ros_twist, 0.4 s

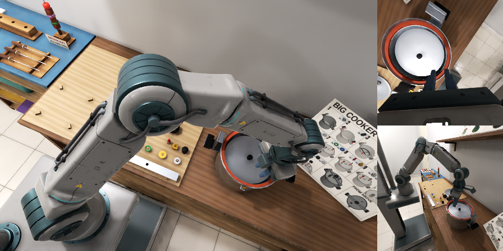R 372 -463 1011, -5 -2 -100, -83 -56 5, 21. Base. Camera 100 -247 1626, 46 7 -88, 36 -93 11

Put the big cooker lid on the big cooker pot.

twist: {linear: {x: 0.132, y: 0.186, z: -0.003}, angular: {x: 0.02, y: -0.02, z: 1.22}}
gripper: {position: 0.027}
cmd_vel: {linear: {x: 0.000, y: 0.000}, angular: {z: 0.000}}
